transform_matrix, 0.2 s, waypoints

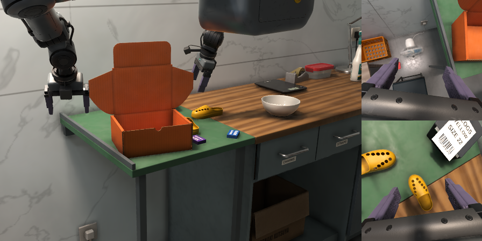R 506 -346 159, 34 5 -94, 84 -46 28, 94. L 432 317 204, 39 -27 -88, -57 -82 0, 94. Base. Camera -669 971 587, 66 -68 -32, -72 -70 1
right matrix: 0.420 0.842 0.338 0.506 0.884 -0.464 0.055 -0.346 0.203 0.276 -0.940 0.159; gripper: 0.094
left matrix: 0.722 -0.573 0.388 0.432 -0.507 -0.819 -0.267 0.317 0.471 -0.005 -0.882 0.204; gripper: 0.094
base: 0.000 0.000 0.000

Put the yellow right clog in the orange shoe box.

right matrix: 0.349 0.898 0.268 0.505 0.900 -0.401 0.171 -0.364 0.261 0.182 -0.948 0.139; gripper: 0.084
left matrix: 0.722 -0.573 0.389 0.432 -0.507 -0.820 -0.267 0.316 0.471 -0.005 -0.882 0.204
base: 0.000 0.001 -0.001
